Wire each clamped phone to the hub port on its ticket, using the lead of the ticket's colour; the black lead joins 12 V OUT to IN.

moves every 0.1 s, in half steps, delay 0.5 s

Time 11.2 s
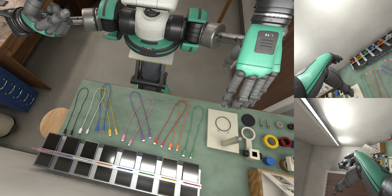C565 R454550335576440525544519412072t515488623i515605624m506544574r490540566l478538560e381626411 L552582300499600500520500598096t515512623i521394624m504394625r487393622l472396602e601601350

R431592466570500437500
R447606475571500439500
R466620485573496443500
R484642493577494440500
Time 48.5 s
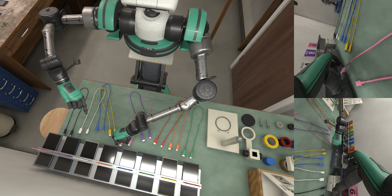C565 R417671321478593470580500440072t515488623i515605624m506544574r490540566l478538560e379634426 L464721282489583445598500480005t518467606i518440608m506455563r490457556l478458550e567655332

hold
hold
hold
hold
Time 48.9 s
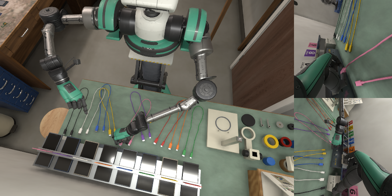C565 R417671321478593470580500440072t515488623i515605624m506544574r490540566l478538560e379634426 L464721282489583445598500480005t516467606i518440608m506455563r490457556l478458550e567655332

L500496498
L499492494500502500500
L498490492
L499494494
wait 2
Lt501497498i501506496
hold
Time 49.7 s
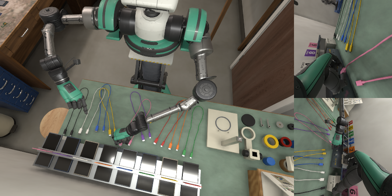C565 R417671321478593470580500440072t515488623i515605624m506544574r490540566l478538560e379634426 L464721282489583445598500480005t516467606i518440608m506455563r490457556l478458550e566655332

hold
hold
hold
hold
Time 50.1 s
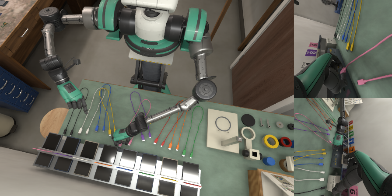C565 R417671321478593470580500440072t515488623i515605624m506544574r490540566l478538560e379634426 L464720281488583445598500479005t516467606i518440608m506455563r490457556l478458550e566655332

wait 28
L499500496
L497500495502498502500
L497500495
L499500494
L499498494
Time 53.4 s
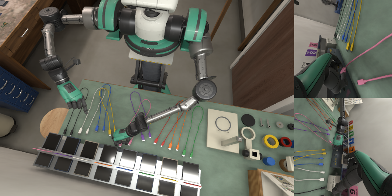C565 R417671321478593470580500440072t515488623i515605624m506544574r490540566l478538560e379634426 L464720281488583445598500479005t517467606i518440608m506455563r490457556l478458550e566655332

L499498494
L499498494
L499500494t500496498
Lt500495497i502508496
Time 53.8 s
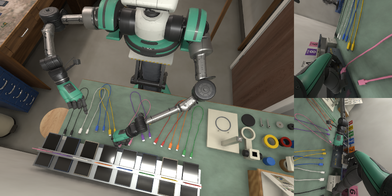C565 R417671321478593470580500440072t515488623i515605624m506544574r490540566l478538560e379634426 L464720280488583446598501480005t517467606i518440608m506455563r490457556l478458550e565655332

Lt500493497i502509496
Lt500492496i502510495
Lt499491495i501511494
Lt500489495i502512494
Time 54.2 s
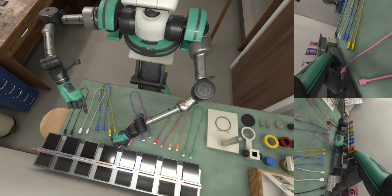C565 R417670321478593470580500440072t515488623i515605624m506544574r490540566l478538560e379634426 L463720279488583446598501480005t518467606i518440608m506455563r490457556l478458550e565655332

hold
hold
hold
hold
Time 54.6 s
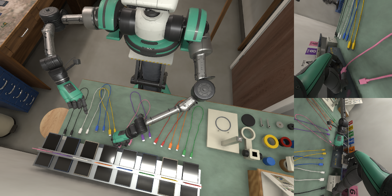C565 R417671321478593470580500440072t515488623i515605624m506544574r490540566l478538560e379634426 L463720278488583446598501480005t518467606i519441608m506455563r490457556l478458550e564655332

hold
hold
hold
hold
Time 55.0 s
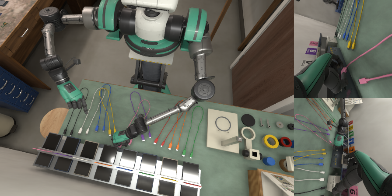C565 R417670321478593470580500440072t515488623i515605624m506544574r490540566l478538560e379634426 L464720278488583446598501480004t518467606i521441608m506455563r490457556l478458550e564655332

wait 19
L498500500500498502500
L498498500499498504500t502484491i501516490l500500501
L498498498499498504500t502481488i501518487
L499498496501498504500t503479487i503520486
L501498494501498504500l501500500
L501498494498498502500
L500500492t502479487
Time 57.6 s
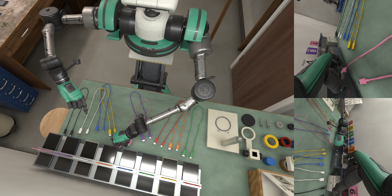C565 R417671321478593470580500440072t515488623i515605624m506544574r490540566l478538560e379634426 L463720278488583446598502481004t518467607i521441608m506455563r490457556l478458550e565655332

L502500489
hold
hold
hold
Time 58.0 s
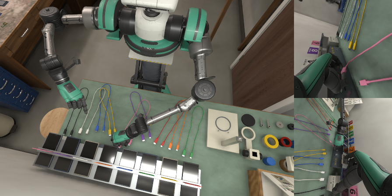C565 R417670321478593470580500440072t515488623i515605624m506544574r490540566l478538560e379634426 L463719278486583446598504482005t519467607i518441608m506455563r490457556l478458551e565656332

hold
hold
hold
hold
